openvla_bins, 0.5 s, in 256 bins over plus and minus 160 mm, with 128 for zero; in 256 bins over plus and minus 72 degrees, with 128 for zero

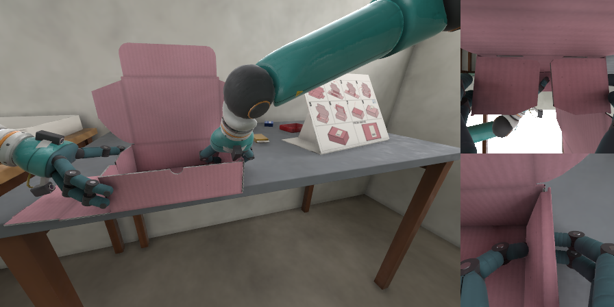R -15 20 442, -18 46 87, 97 -9 24, 21, tips 0 -19 128, 12 20 130, -12 20 130. L -220 36 341, 88 28 39, -27 -39 88, 126, tips 0 95 130, 12 -86 138, -12 -85 138. Base. Camera 202, 0 -93 -36

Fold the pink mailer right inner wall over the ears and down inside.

128 128 128 128 128 128 8 128 131 126 128 125 127 128 125 127 128 128 128 128 128 128 255 128 128 129 128 128 128 128 128 128 128 128 128
